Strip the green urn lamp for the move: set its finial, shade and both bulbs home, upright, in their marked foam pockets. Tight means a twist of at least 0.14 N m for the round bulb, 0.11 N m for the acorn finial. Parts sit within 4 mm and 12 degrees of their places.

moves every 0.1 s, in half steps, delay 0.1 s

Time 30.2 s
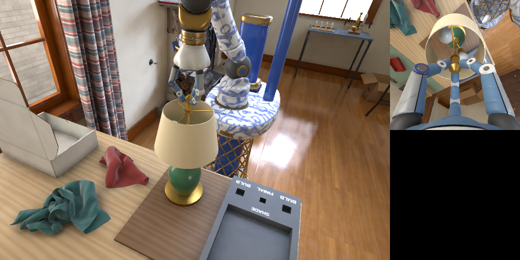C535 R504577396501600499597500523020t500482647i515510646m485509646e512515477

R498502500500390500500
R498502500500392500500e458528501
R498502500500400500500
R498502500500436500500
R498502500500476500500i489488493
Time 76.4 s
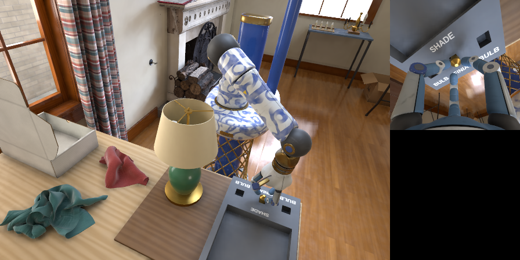C535 R572648379500599510497490599039t500475645i525513646m474512646e524547426

R480426514463534496500t500479501i516511500m484511501
R477424518462538494500t500480500i516510500m484511500
R475422521464538492500t500481500i516510500m484511500
R471420519468540489500t500481500i516510500m483510500
R469416518471542487500t500484500i516510500m483510500
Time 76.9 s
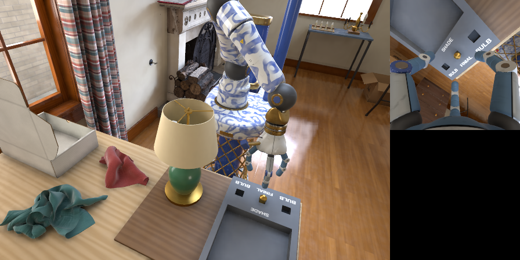C535 R565627383503597476532522592099t500442647i549528647m450529647e524520452

R467410518475544486500t500482500i516509500m484509500
R464408516479546485500t500482500i516509500m484509500e535446610
R460406515485546486500i512507499
R456406514491546485500t500494500
R451408511499546484500t500497500i502501500e525482571
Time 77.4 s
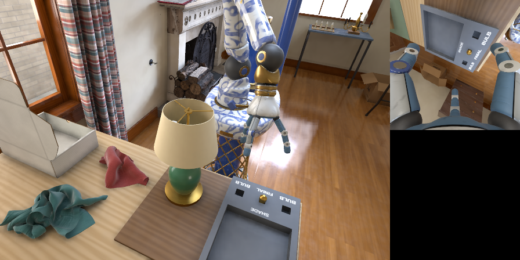C535 R555603387500591459570529565142t500419647i571541646m429541647e536506481

R447410509503546485500t500499500e499494551
R437414509508548486500e485500533
R431420510512548486500e489500518
R422430510516548487500
R413442511520548488500
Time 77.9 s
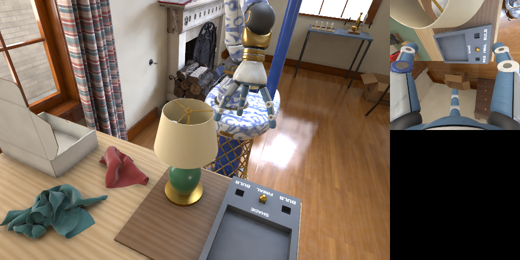C535 R537582389495594467594515530142t500418647i571541647m429541647e535505489

R407456512523548490500
R403470515523546490500
R402486517525546490500
R404500519526546487500
R418512517522540488500
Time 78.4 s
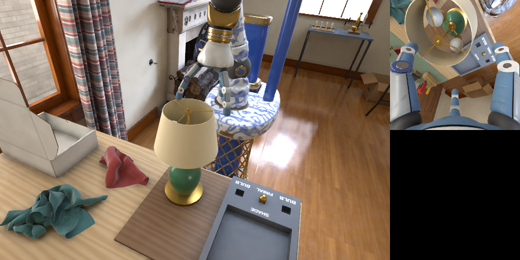C535 R512575394497599490599502489142t500418647i571541647m429541647e525509481

R435518513519532491500
R465512508511518496500
R488504502
hold
hold
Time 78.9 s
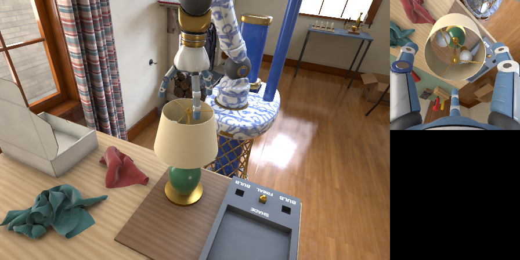C535 R504578396500600499597500474142t500418647i571541647m429541647e518513476

hold
Rt500495498i504502498m496502498
Rt500486492i512507493m488507492
Rt500478485i520511486m481511486
Rt500479483i520512484m480512484
hold
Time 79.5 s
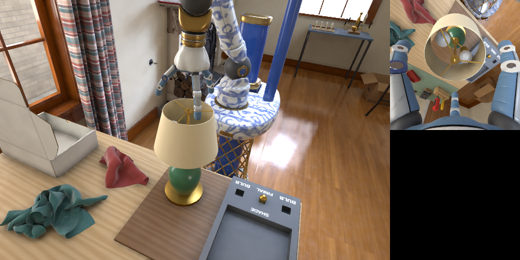C535 R504578396500600499597500474142t500400636i585549638m415549638e518513476

Rt500494494
hold
hold
R500524500t500503503i498498502m502499502
R500550500t500509507i492495505m508495505
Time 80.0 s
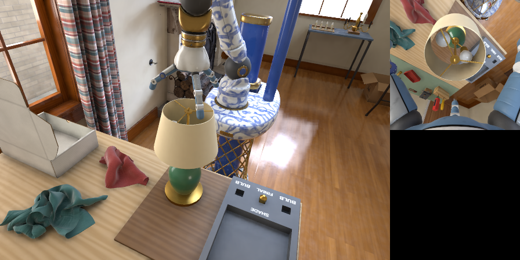C535 R504578396500600499597500474142t500391627i595555629m405555629e518513476

R500556498t500512510i489493509m511494508
R500548500t500512509i489494508m509495506
R502528500t500509507i491495507m509495506
R500508500500500500500t500504502i495498502m504497502
Rt500499500i498499502m502499502
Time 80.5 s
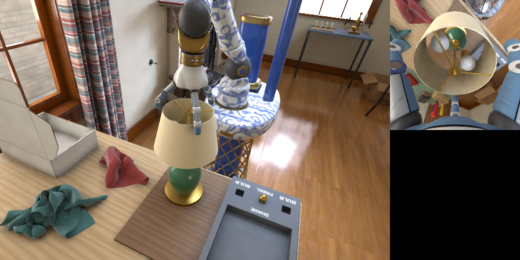C535 R504590396500600499597500474142t500407639i581547639m418547639e516514475

Rt500499500i499499501
Rt500505502i492495504m507496504
Rt500503502i498499502m502499502
Rt500505503i497499502m504498503
Rt500502502i499500501m502499502
Rt500503502i496498502m505497503
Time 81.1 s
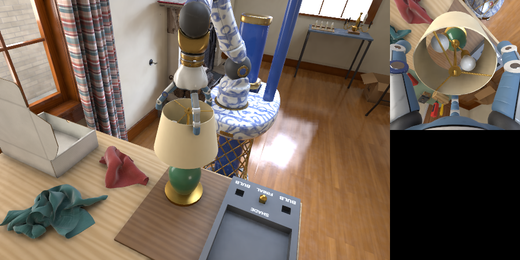C535 R504589396500600499597500474142t500410642i577545643m422545642e516514475

R502500502t500503502i497498502m505497503
R502500502500498500500t500504502i498498502
Rt500504502i498499502m503498502
Rt500503502i497498502m503498502
Rt500503502i496498502
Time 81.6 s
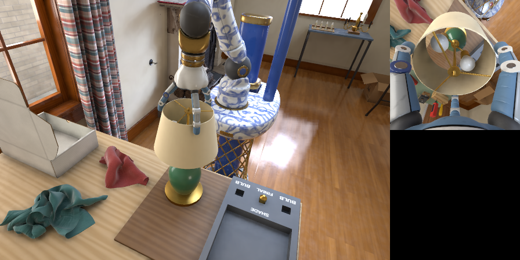C535 R504590396500600499597500475142t500415645i573542645m428542645e516514476

Rt500504501i496497501m500499500
R500498500t500502501i497498501m503499501
R500492500t500506502i492495503m509495503
R500482500t500511503i486492505m516491505
R500474500t500512504i484491506m517490506
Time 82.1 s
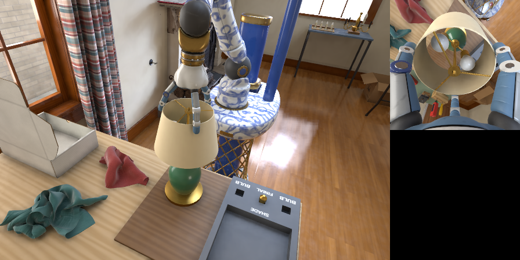C535 R504588396500600499597500475142t500418646i571540646m429541646e517513476

R500466500
R500446500i485492505e503498504
R500426500
R506412499496502501500
R517406495490506504500
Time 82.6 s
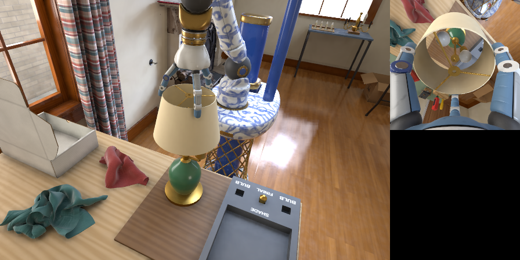C535 R504572396500600498597500475142t500418646i570540647m430540647e519512477

R534406488487510506500
R547410480483512507500
R560418471482512503500
R565430466482512501500
R564458460484510501500
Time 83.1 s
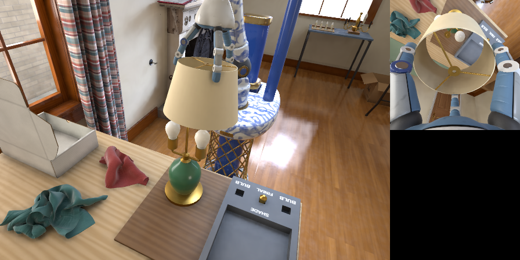C535 R518549389495599484594499465142t500418646i570540647m430540647e530508478

R561486455484508501500
R556522448483510497500
R547554445481510497500
R539574446483510497500
R534586449485510495500e490506490
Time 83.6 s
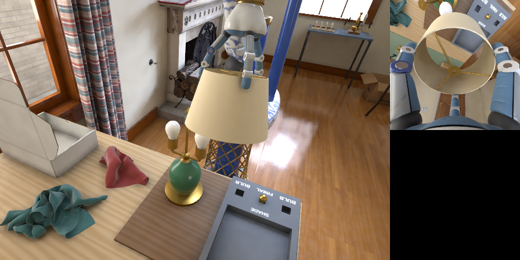C535 R532556375494595470590492457142t500418646i570540647m430540647e533508475

R528592452487510494500e482510479
R526592453491510494500
R528592452495510493500
R526594453499510492500
R526594453503512493500
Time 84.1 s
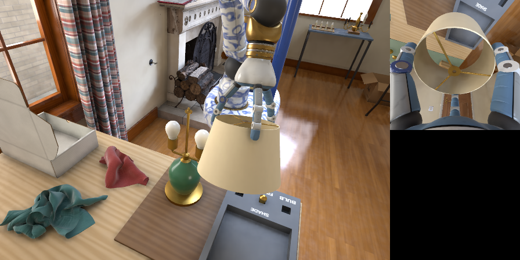C535 R540581362497593465584484449142t500418646i570540647m430540647e528513464

R528594452507512493500
R530592452513510494500
R530592452517510493500
R532592450521512494500
R534590451524512496500
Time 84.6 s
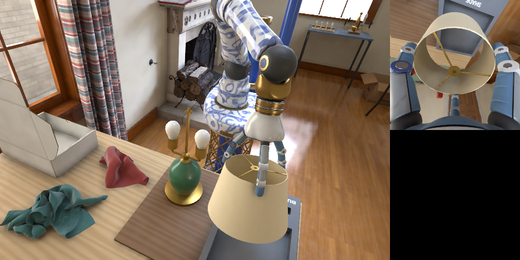C535 R549608348500598481576488436142t500418646i570540647m430540647e527528440

R536588453526512497500
R534586460526510497500
R523578472520508499500
R512560486510506500500
R504530497504504501500
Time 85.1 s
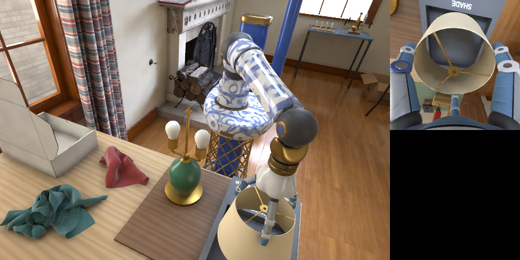C535 R555627341501600499571499430142t500418646i570540647m430540647e536551420

R500508500
hold
Ri485493504m514490504
hold
hold
hold
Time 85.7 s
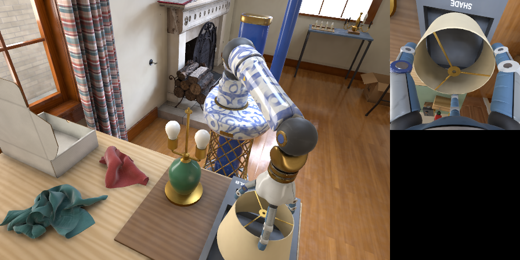C535 R555628341500600500571500429142t500418646i569541647m429540646e536552420

R500496500i487493504m516491505
hold
R500498500
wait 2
R500502500
R500506500
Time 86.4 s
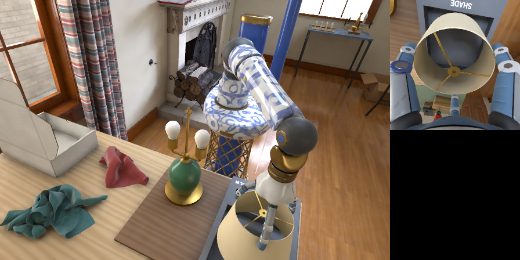C535 R555628341500600500571499429142t500418646i569541647m429540646e536552420

R500508500
R500508500502500498500t499511503i488492504m517492505
R500508502
R500506500
R500504500
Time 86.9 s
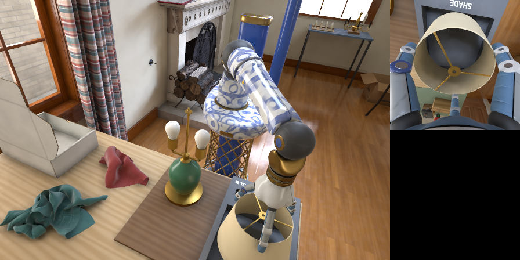C535 R556630341501600500571499429142t500418646i570540647m430541647e536554419

R500504500
R500504502
R500504502t499511503i486492505m515490505
R500502500
R500502500
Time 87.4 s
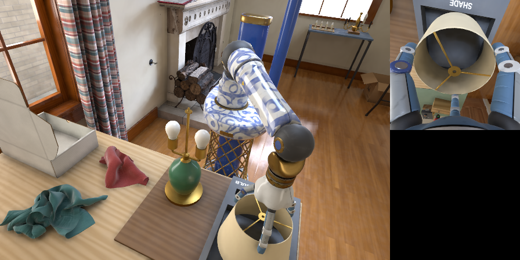C535 R556632341501600500571499429142t500418646i570540647m430541647e536554419

R500504500
R500508500
R500510500
R500510500
R500508500
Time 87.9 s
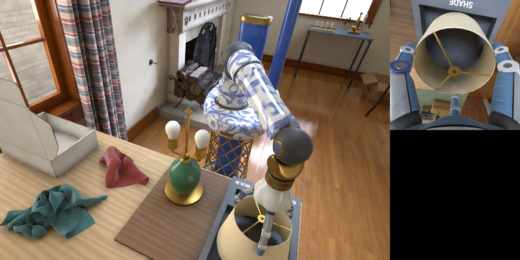C535 R556634341501600500571499429142t500418646i570540647m430540647e536555418

R500508500
R500508500
R500508500e494506501
R500508502e494506499
R500508502e496506499
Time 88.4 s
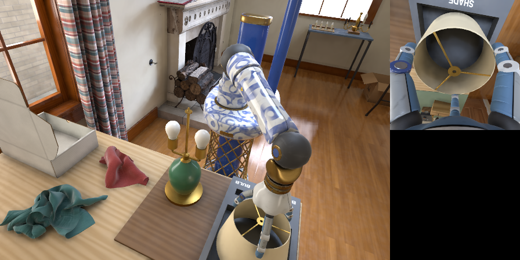C535 R556637341501600500571499429142t500418646i570540647m430540647e535556418

R500508500
R500510500
R500508500
hold
hold
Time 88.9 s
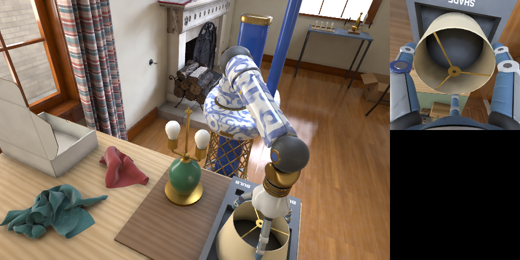C535 R556639341501600500571499429142t500418646i570540647m430540647e535558418

Rt499511503i486493504
hold
Rt499505502i493497502m508495503
R500500500500498500500t500500501i501500500m501500500
Rt500499500m499501500
Rt500499500i501501500m499501500
R500490500t500498499i501501499m498501499
R500476500t500497499i502501499m498501499
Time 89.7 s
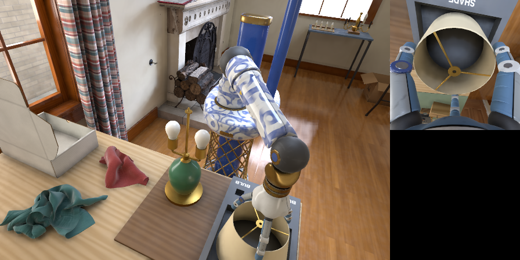C535 R556638341501600500571499430142t500416646i572541646m428542646e535557418

R500464502t500493495i507504495m494504495
R498456502t500490494i509505494m492505494
R498462500t500493495m493504495
hold
R500496500
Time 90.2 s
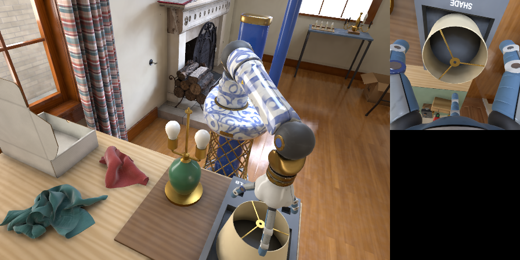C535 R556630341501600500571499430142t500406640i581546640m420547640e536554419

hold
hold
R489488518480514501500t500509506i494496505m505497504
R476474539462528501500t500514508i489494507m510494507
R470462560453536498500t500513506i487493506m511494506
R472462562450538495500t500509502i487493503m511493504
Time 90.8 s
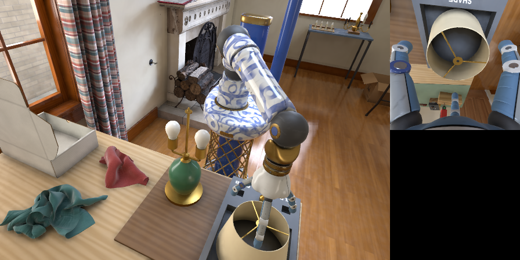C535 R552626346499598482561486422142t500416646i574543645m425543644e529534434

R473462564452538490500t500505500i491495501m510494501
R469458568455540486500i490494500m510494500
R464452571464544480500t500502500i490494500m510494500
R458444572477548476500t500506500i490494500m510494500
R450438564498550476500t500511500i490494500m511494500
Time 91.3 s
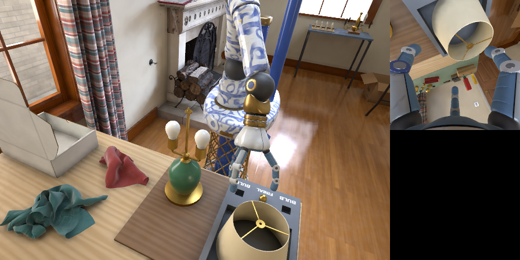C535 R543614363496584446524449418123t500424647i557533647m442533647e538511463

R445434556516552477500t500511500i490494500m510494500
R451434543531548480500t500510500i490494500m510494500
R457436532542546485500t500508500i490494500m511494500
R461438523549544489500t500509500i490494500m511494500
R465444518552540495500t500509500i490494500m511494500
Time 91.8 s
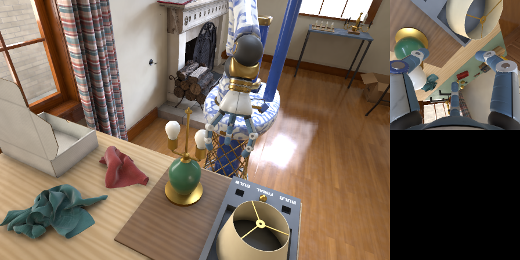C535 R529597376489594469476467409089t500440647i542524647m458524647e537509470

R468448514555538499500t500510500i496498500m504498500
R471452511557536502500t500510500i495498500m504497500
R473456509558534506500t500510500m503498500
R477460508556532508500t500508500i499499500m501500500
R487476506540522507500t500503500i494496499m506497499
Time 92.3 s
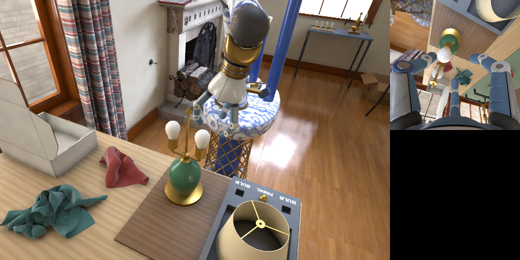C535 R521584381486597521445510417066t500456647i534520647m466519647e531522446

R496492503t500501500i499499500m501500500
Rt500501500
Rt500506499i496498499m505497499
Rt500501500i501501500m499500500
Rt500503500i502501500
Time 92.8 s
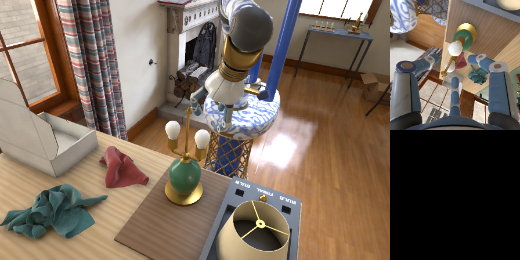C535 R519581382486593533440519422057t500461646i530517646m470518646e531525442

R500500502
R500502502
hold
hold
R495528509t500501500i499499500m501499500e487496508
